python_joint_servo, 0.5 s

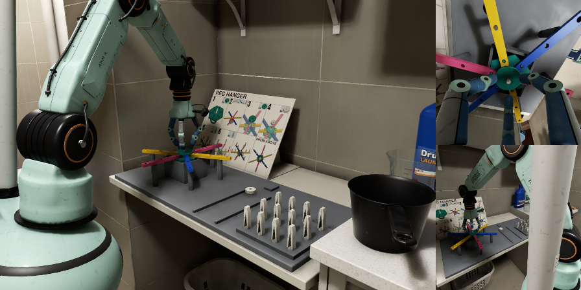R joints -23 23 100 -4 50 -140, 442 191 136, -1 0 -100, -97 25 1, 45, tips 0 -31 146, 26 15 147, -26 15 146. Torso joints 257. Base. Camera -288 -783 479, 65 71 -28, 73 -68 -2
arm.servo_j([-0.398, 0.394, 1.746, -0.072, 0.868, -2.443])
arm.gripper.move(0.045)
arm.move_thumb(0.000, -0.031, 0.146)
arm.move_index(0.026, 0.015, 0.147)
arm.move_middle(-0.026, 0.015, 0.146)
torso.move(0.257)
base.move(0.000, 0.000, 0.000)

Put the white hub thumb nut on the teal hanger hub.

arm.servo_j([-0.281, 0.335, 1.757, -0.057, 0.912, -2.521])
arm.move_middle(-0.026, 0.015, 0.147)
